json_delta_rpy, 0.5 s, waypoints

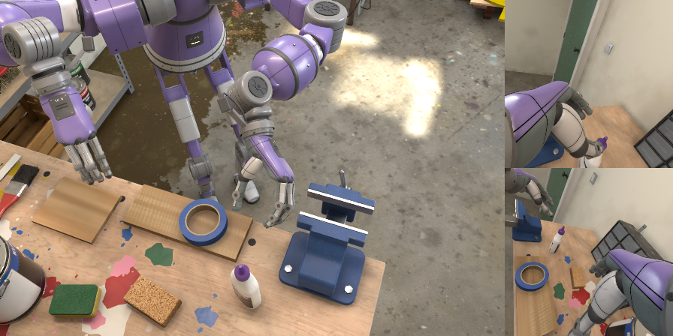R 482 -319 1162, 0 0 -100, 100 0 0, 96, tips 15 -12 123, 21 106 124, 4 106 125, -13 107 122. L 714 -95 1121, 47 -67 -57, -82 -58 0, 51, tips 15 -14 124, 21 -79 126, 3 -80 125, -13 -80 121. Camera 1063 -197 1793, -54 17 -83, 40 91 -7

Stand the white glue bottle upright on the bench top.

{"right": {"position": {"x": 0.0, "y": 0.0, "z": 0.6}, "rotation": {"roll": -0.1, "pitch": 0.0, "yaw": 0.0}}, "left": {"position": {"x": -18.9, "y": 9.1, "z": 32.1}, "rotation": {"roll": 0.0, "pitch": 0.2, "yaw": -0.2}, "thumb": {"thumb_x": -0.3, "thumb_y": 0.5, "thumb_z": 0.2}, "index": {"index_x": -0.5, "index_y": -0.2, "index_z": 0.0}, "middle": {"middle_x": 0.0, "middle_y": -0.1, "middle_z": 0.0}, "ring": {"ring_x": 0.0, "ring_y": -0.1, "ring_z": -0.1}}}
